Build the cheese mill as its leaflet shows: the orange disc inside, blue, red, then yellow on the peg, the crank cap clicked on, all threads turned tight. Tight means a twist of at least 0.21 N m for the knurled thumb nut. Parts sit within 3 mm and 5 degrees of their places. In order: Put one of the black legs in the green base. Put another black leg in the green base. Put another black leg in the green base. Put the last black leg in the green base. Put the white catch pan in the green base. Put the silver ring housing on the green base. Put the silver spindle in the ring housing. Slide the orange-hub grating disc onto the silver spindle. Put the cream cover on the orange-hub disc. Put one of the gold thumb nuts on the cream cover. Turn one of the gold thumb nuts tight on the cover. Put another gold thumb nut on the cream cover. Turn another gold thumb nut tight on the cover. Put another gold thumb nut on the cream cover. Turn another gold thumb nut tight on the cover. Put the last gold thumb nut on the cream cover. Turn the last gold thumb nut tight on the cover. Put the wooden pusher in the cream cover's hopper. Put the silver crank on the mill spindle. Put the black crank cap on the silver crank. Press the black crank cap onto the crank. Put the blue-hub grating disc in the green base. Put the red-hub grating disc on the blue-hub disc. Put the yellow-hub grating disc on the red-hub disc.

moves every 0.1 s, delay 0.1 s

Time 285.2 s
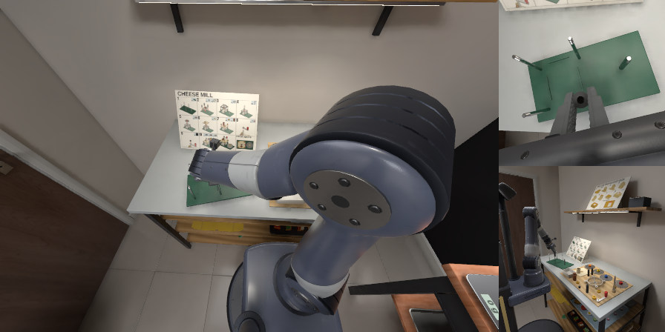C552 R468634341490587549598500521018e524528273

R501501497
R501500498
R501501500
R501502501
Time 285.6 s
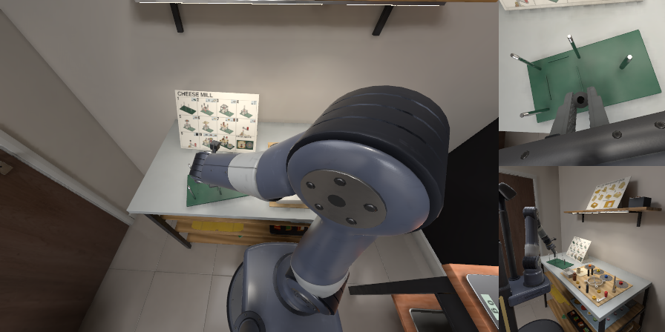C552 R468635341490586549598500521018e524528273

hold
R501499500
hold
hold
hold
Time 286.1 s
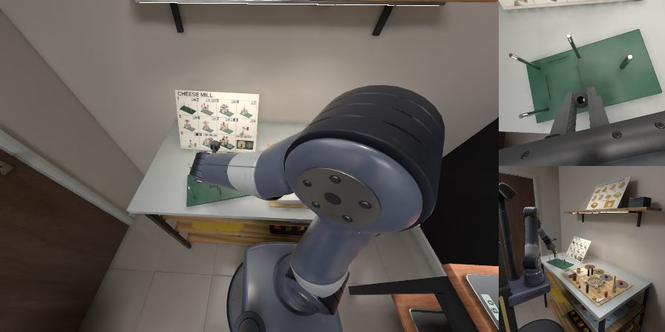C552 R468635341490587549598500521018e524529273

R501507500
R501515499
R501525499
R501532500
R501534500
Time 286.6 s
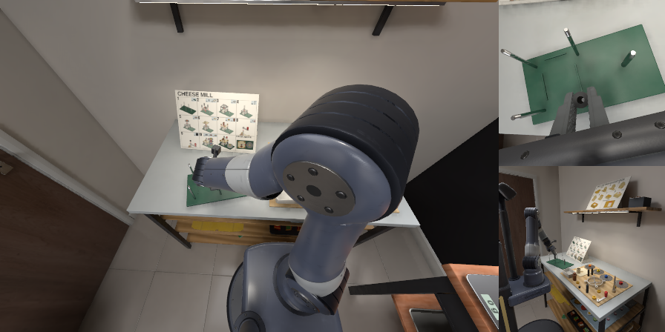C552 R468641341490587549598500521018e520530276

R501531499
R501524499
R501515499
R501506499
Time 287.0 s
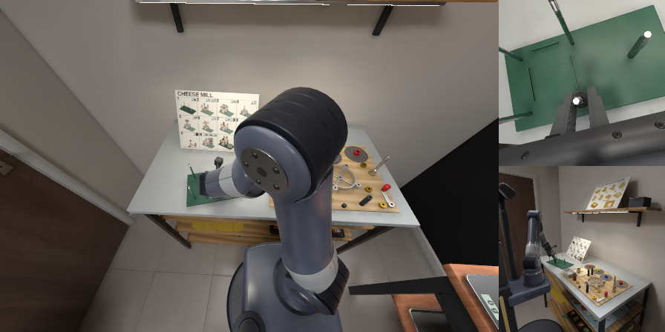C552 R468656341490587549598500521018e510535284

hold
R501500500
hold
R501500500500500500518
hold
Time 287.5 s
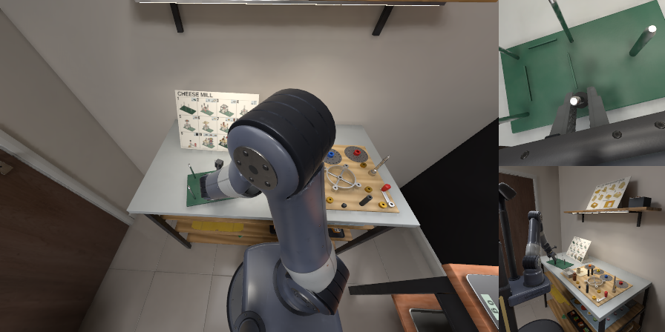C552 R468657341490587549598500521018e510535284

hold
hold
R501497499
R501489500
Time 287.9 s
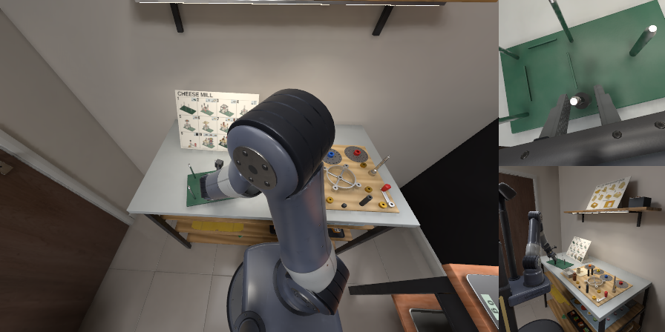C552 R468657341490587549598500521036e510535284

R501480500
R501469500
R502462499
R507467498500501500500
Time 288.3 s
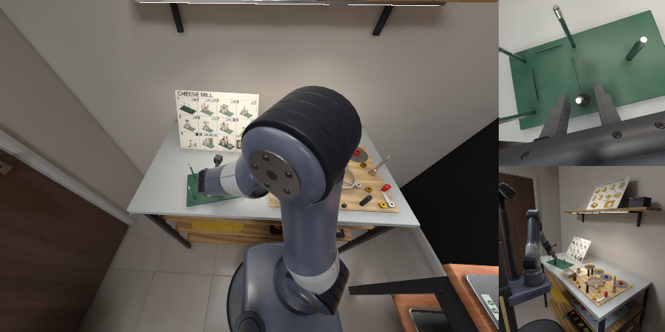C552 R468649341490587549598500521036e515532280

R514476496500503500500
R530486492500506500500
R545496488500509500500
R556501486500513500500
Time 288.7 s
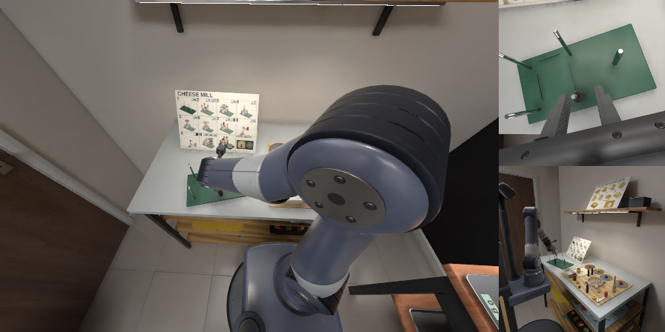C552 R477638338493587549599500515036e529527269

R561503485500516500503
R564503485500518500500
R564504485500519500506
R564504486500521500500
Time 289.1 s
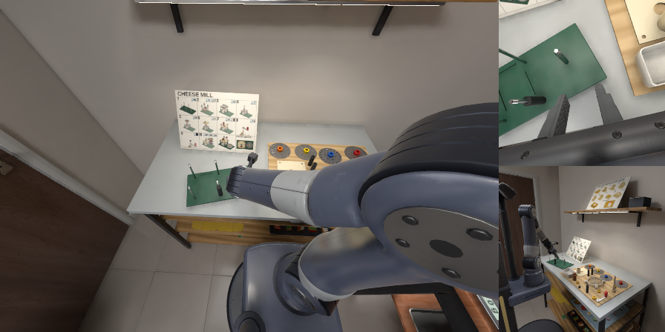C552 R503639332504587550600501490043e541526259

R564504487500522499509
R566504489500523499500
R564503491500522499509
R565503493500523499500
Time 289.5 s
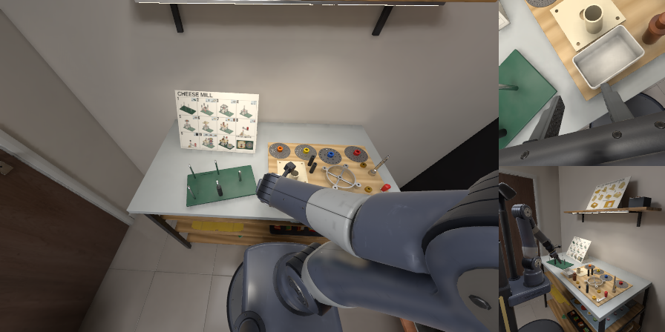C552 R532641327520587546591501459058e544527250

R566503494500524499503
R566503497500523499500
R565504499499522499500
R565503501500522499500
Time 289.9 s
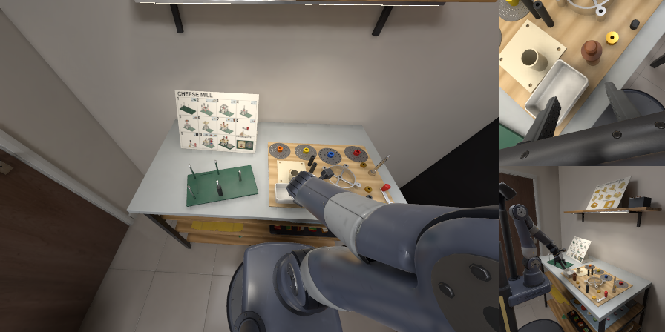C552 R560643325534587536571500430065e540526253

R564503503500522499500
R565503504500521499500
R566503505500520499500
R564502506500518499500
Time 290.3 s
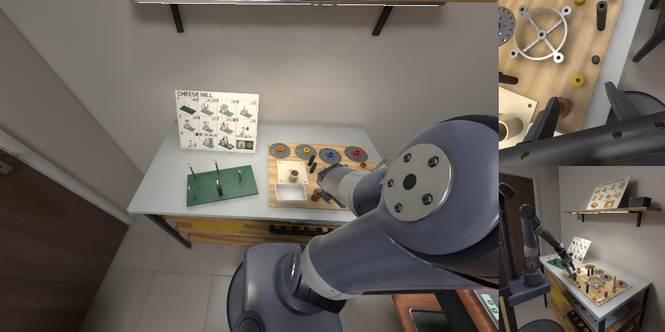C552 R584644326543587524549500413065e542526264

R564503507500517499500
R560503506500514499500
R553502505500512499500
R539501505500508499500
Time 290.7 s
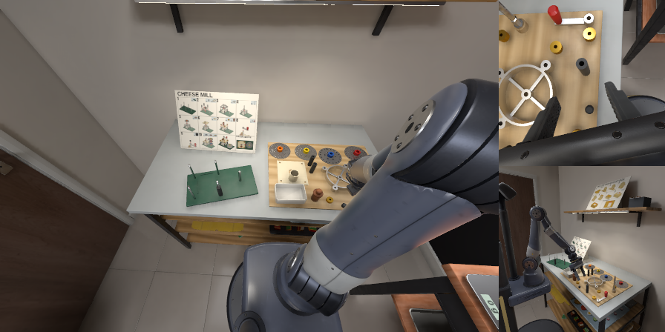C552 R611646329548587513526500403065e553529278

R526501504500505500500
R513500502
R505500501500501499500
R500500500
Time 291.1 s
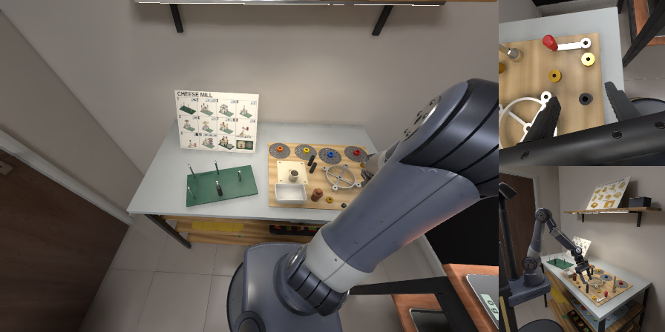C552 R623646331548587509517500402065e559531283

hold
hold
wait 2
R499500500
hold
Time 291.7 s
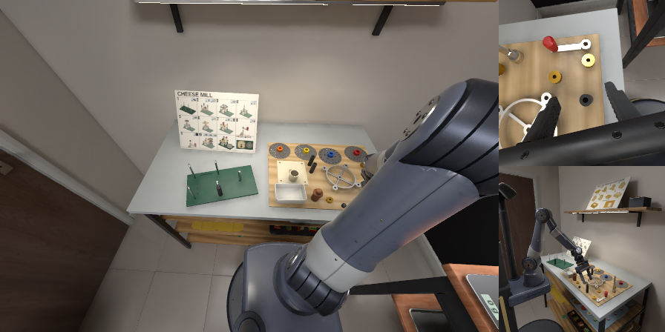C552 R623646331549587508517500401065e559531283

hold
hold
R499508499500500500471
R499516499
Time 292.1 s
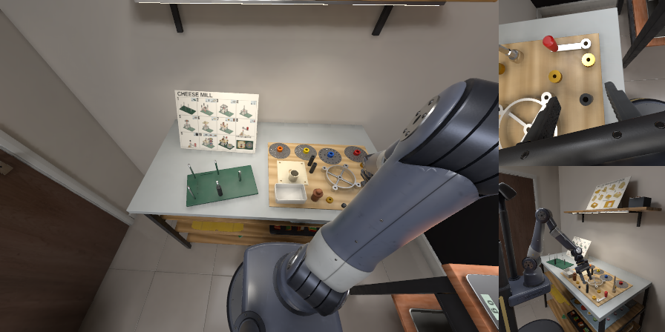C552 R623647331549587508517500401065e559531283

R500520500
R500521500
R500517500
R500510500
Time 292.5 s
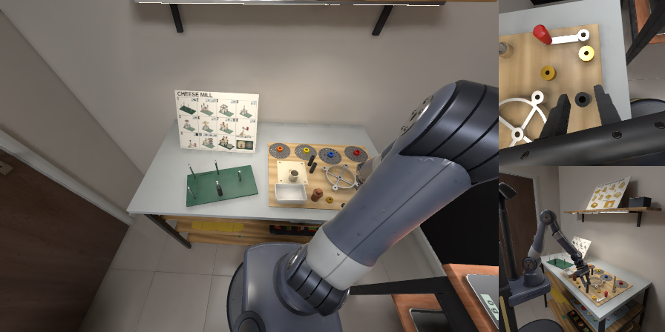C552 R623656331549587508517500401036e565535290

R499505499
hold
R500500500
hold
R500500500500499500464
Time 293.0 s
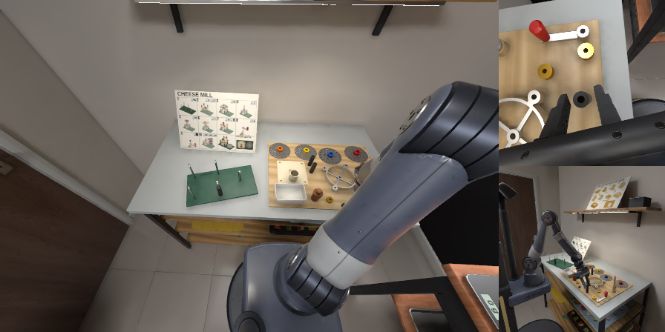C552 R623658331549587508517500401036e565535291

hold
R500499499
hold
hold
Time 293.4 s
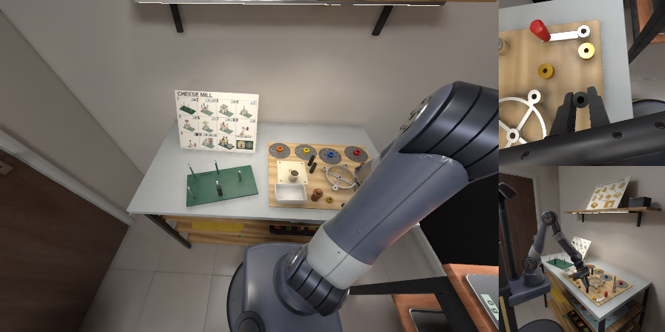C552 R623658331549587509518500402018e565535291

hold
R500499500
R500495500
R500490500
R500485500
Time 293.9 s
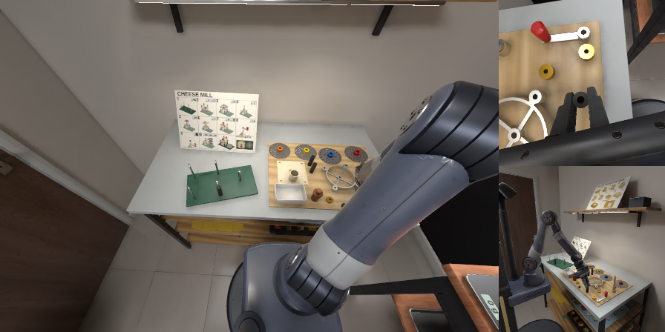C552 R623656331549587509518500402018e564535289

R500483499
R500485499
R500489500
R500494500
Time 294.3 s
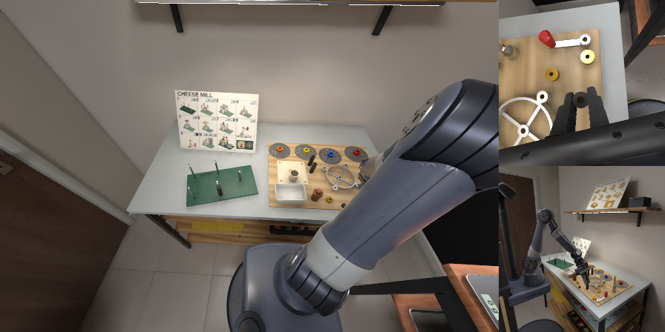C552 R623650331549587509518500402018e561533286

hold
hold
R498490500
R493480501
R482474502500498500500
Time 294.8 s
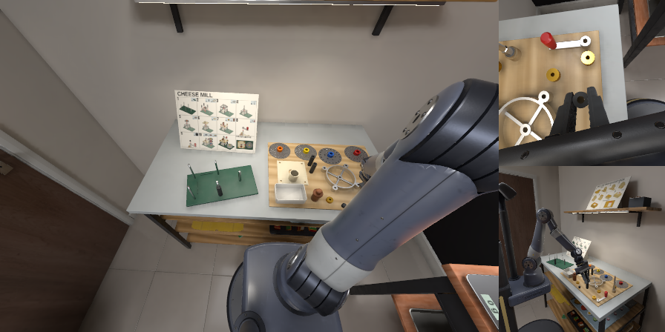C552 R622648331549587509518500402018e559532283

R470474503500494500500
R456478504500491500500
R446485506500488500500
R442491507500486500500
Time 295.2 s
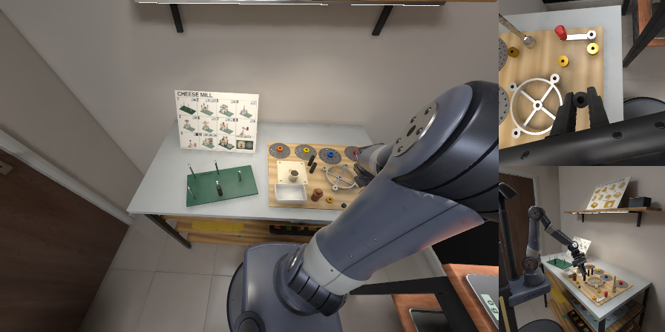C552 R610637332549586513525500403018e549528273

R440494506500485501500
R441496506500484501500
R439497506500482501500
R439497506500481501500
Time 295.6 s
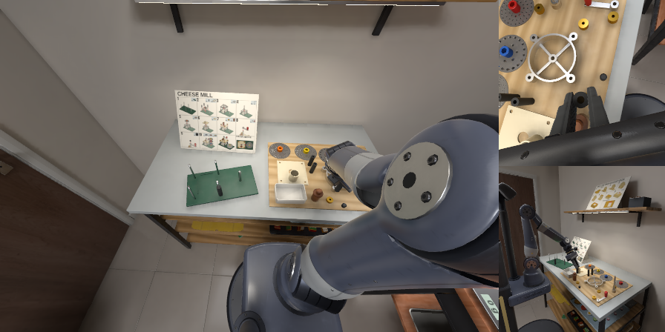C552 R581633335544586525549499413018e540526258

R440496506500481501500
R440496506500480501500
R438497505500479501500
R438496504500479501500
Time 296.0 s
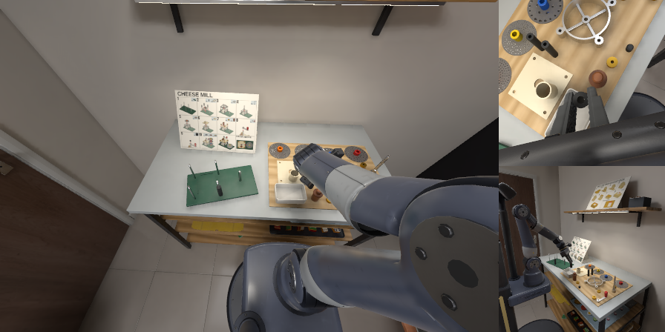C552 R557632337537586535570499429018e541526252

R438496504499479501500
R437496504499478501500
R437496503500478501500
R437496502500478501500
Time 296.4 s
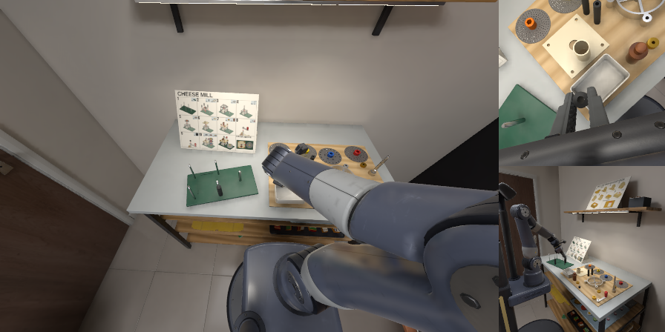C552 R530630338524586544589499454018e544527251

R437496502500479501500
R436496501500479501500
R436496500499479501500
R437496499499480501500
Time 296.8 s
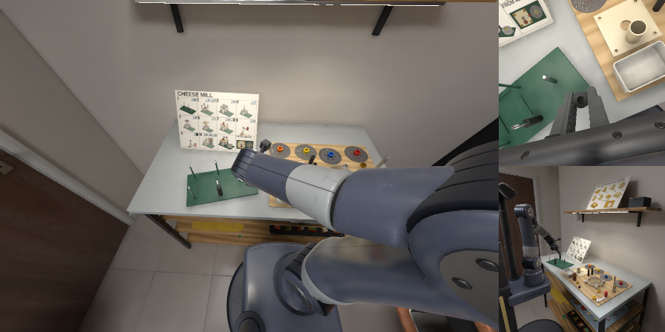C552 R499627338507586550599499488018e540526259

R437496499500480501500
R437495499500481501500
R439495499500483501500
R437496499500484500500
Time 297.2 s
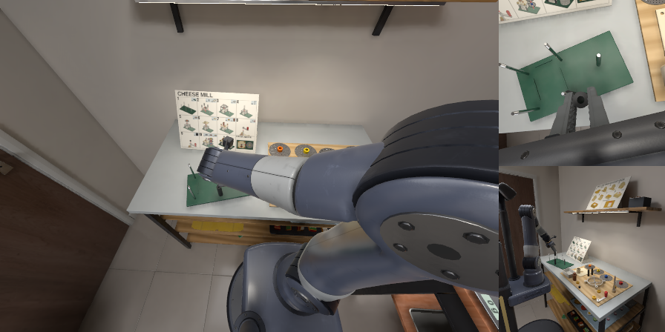C552 R476626337494587550599499513018e534526265

R440497499500485500500
R444498498500487501500
R453500498500490501500
R467505499500493501500
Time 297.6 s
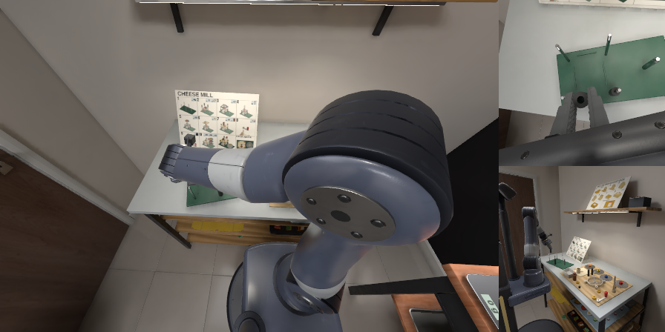C552 R450624335484587547594499534018e521529271

R482509500
R494506500
hold
R501499500
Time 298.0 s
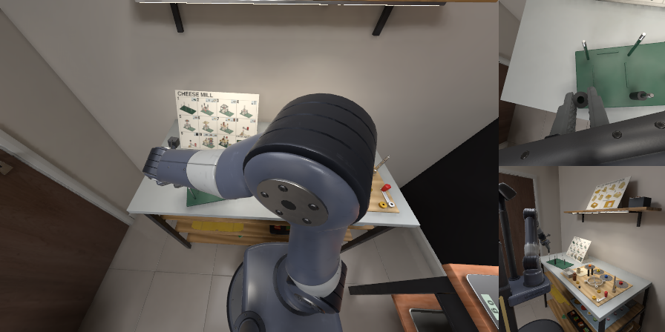C552 R440627335480587546592500540018e515531274

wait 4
R502499500
hold
hold
hold
R501505500500499500500
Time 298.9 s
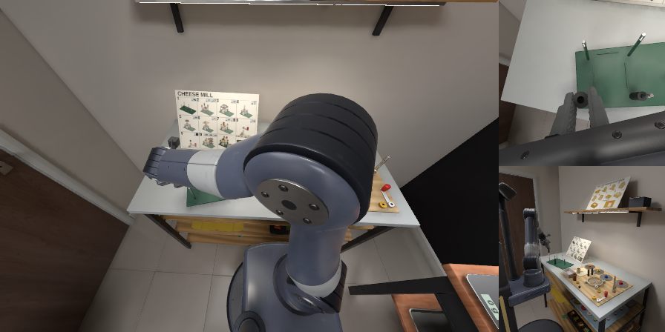C552 R440627335480587546592500540018e515531274

R501510500
R501511500
R501510499
R501507500
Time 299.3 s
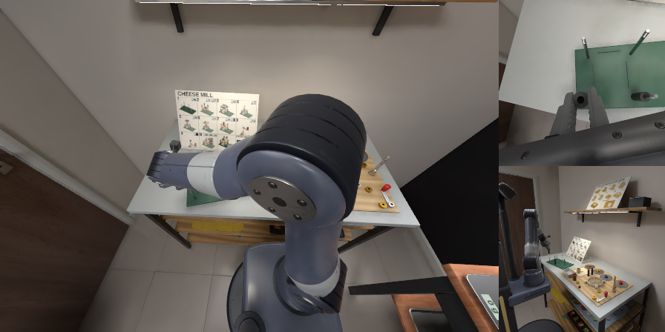C552 R440631335480587546591500541018e513532275

R501505501
R501504501
R501504501
R502503499
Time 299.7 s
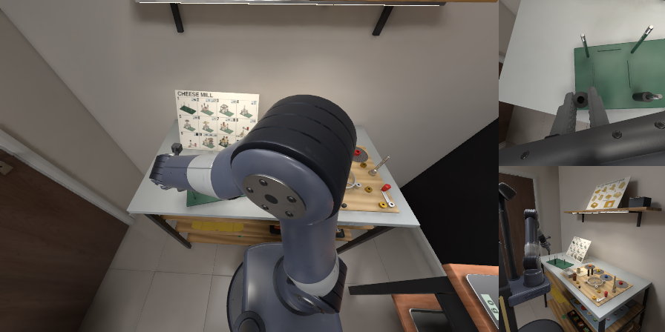C552 R440634335480587545591500541018e511532276

R503502497
R502503497
R501502500
hold
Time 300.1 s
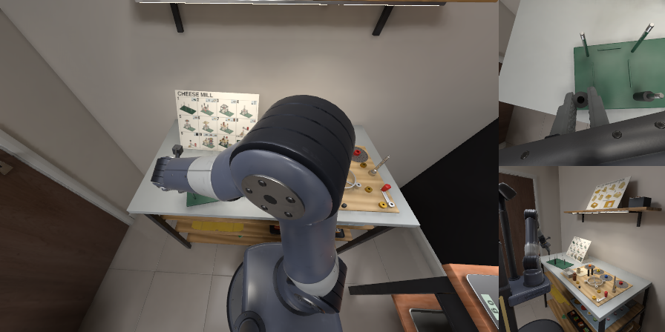C552 R440635335479586546591500541018e511532276

R501500500
hold
hold
R501506500
R501515500
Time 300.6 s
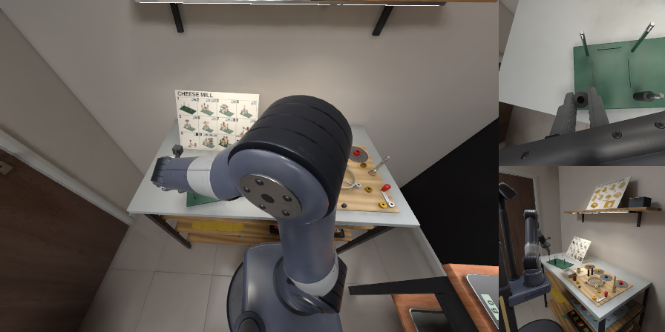C552 R440635335480587546591500541018e511532276

R501525500
R501531500
R501534500
R501532500
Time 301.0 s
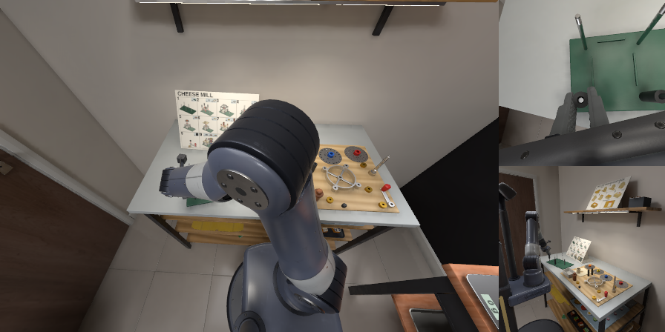C552 R440649335480587546591500541018e503537281

R501524500
R501516500
R501506499
R501501499
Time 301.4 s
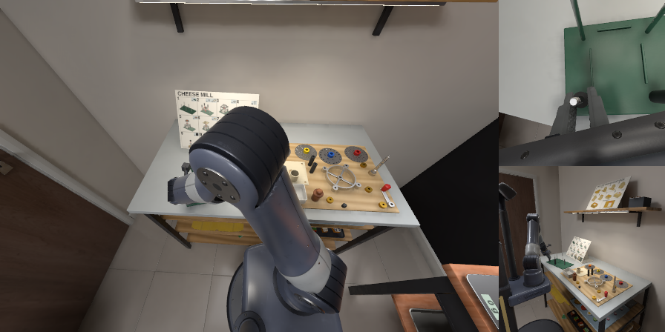C552 R440657335480587546591500541018e498540283

hold
R501500500
R501500500500500500518
hold
hold
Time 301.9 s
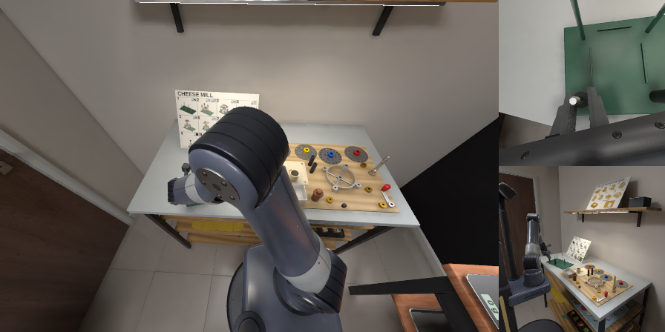C552 R440657335480587546591500541024e498540283

hold
R501498500
R501490500
R501479500
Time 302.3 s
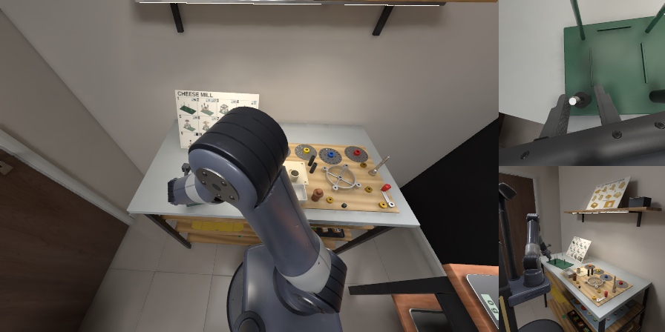C552 R440657335480587546591500541036e499539283

R501467500
R502460500
R508461501
R516468504500501500500
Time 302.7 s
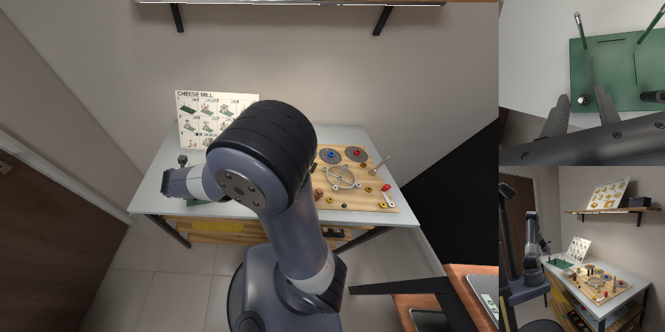C552 R440644335480587546591500541036e506535279

R532479509499504500500
R548490513499508500500
R558498515499510499500
R560502516499511499507
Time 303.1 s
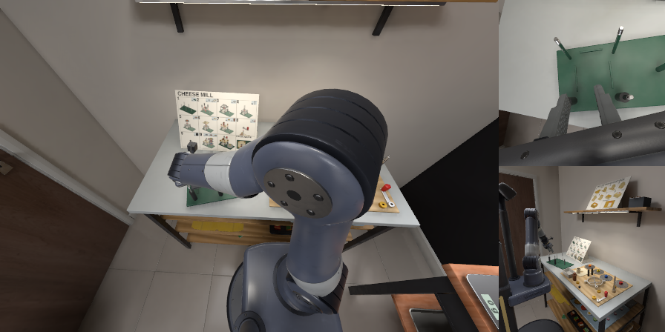C552 R453634339482587546594500535036e518530275

R562504517498512499500
R563504516498513499521
R563504516498514500500
R563504517498515500523
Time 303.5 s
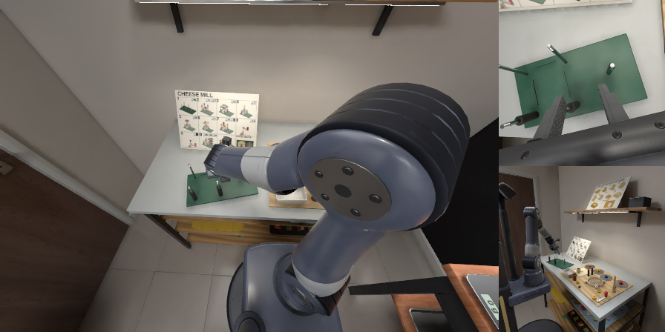C552 R479636346491588546598500518051e528528273

R563504517498516499500
R563504517498516499518
R562504517498515499500
R562504517498515499500
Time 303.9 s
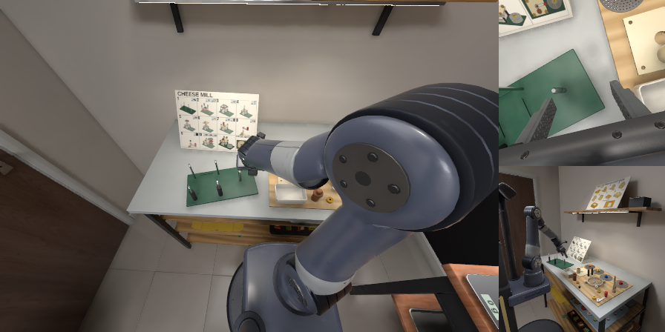C552 R510638355503590543600501493084e534527274

R561503517499515500500
R562503516499515500500
R562504516498514500500
R562504517498514500500
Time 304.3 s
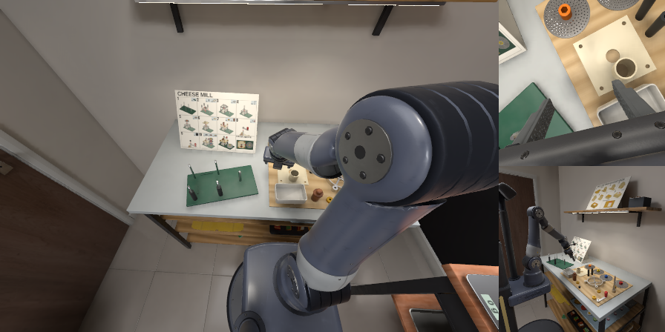C552 R536640362511591539596501471084e538528279

R561504517499513500500
R560504517499512500500
R557503516499510500500
R549503513499508499500
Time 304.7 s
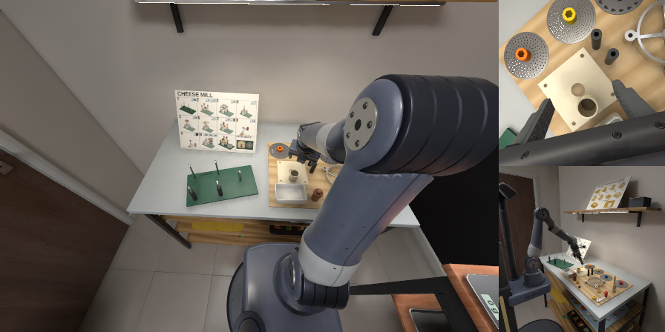C552 R559641369517592535589501455084e543530286

R538502510499506499500
R524501506500503500500
R512501503
R504500501500501499500
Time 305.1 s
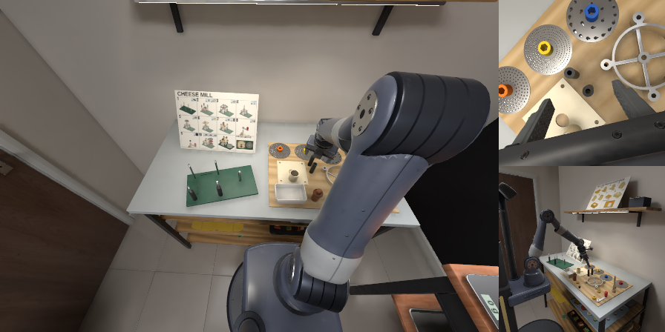C552 R576642374519593532585500447084e549533293

hold
hold
hold
hold
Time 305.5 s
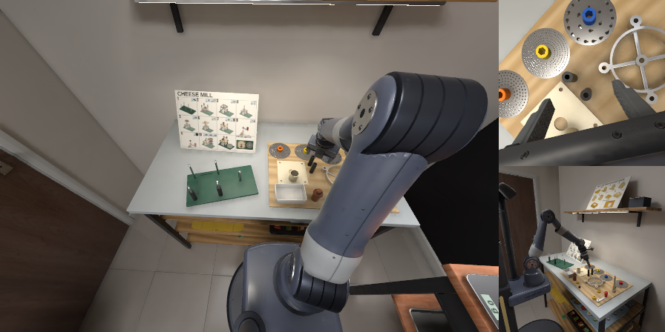C552 R577642374520593532585500447084e549533293

R499500499
hold
hold
hold
R501501499502502499500
